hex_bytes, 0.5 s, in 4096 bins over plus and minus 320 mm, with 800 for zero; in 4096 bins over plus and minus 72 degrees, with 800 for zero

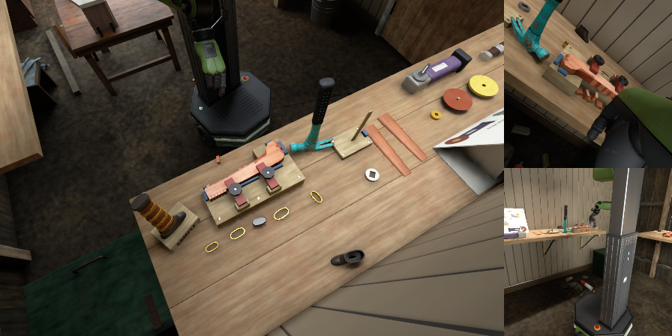R -116 669 613, -9 99 -8, 39 -4 -92, 39, tips 15 10 125, 15 84 126, 6 43 74, -10 40 66. Base. Camera 1623, -1 90 43, 100 1 0

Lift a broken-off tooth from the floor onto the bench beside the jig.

7256C994084389F8ED984800800800800800800800800800800800800800800800
